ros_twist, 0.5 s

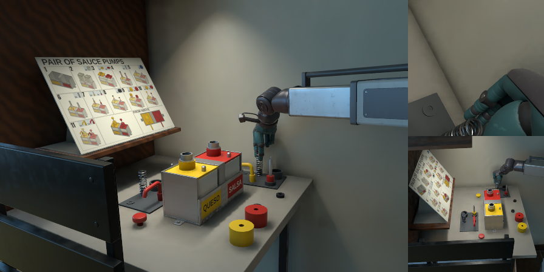R 649 -438 80, 0 0 -100, 39 -92 0, 19, tips 15 28 123, 24 62 123, 6 61 124, -9 32 78, -18 32 70. Base. Camera 385 603 388, 40 -89 -22, -91 -41 -3

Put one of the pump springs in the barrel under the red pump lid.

twist: {linear: {x: 0.002, y: 0.005, z: 0.040}, angular: {x: 0.00, y: 0.00, z: 0.00}}
gripper: {position: 0.002}
thumb: {thumb_x: 0.004, thumb_y: 0.027, thumb_z: -0.011}
index: {index_x: -0.004, index_y: -0.015, index_z: -0.004}
middle: {middle_x: 0.000, middle_y: -0.012, middle_z: -0.004}
ring: {ring_x: 0.000, ring_y: -0.004, ring_z: -0.012}
little: {little_x: 0.003, little_y: -0.004, little_z: -0.015}
cmd_vel: {linear: {x: 0.000, y: 0.000}, angular: {z: 0.000}}
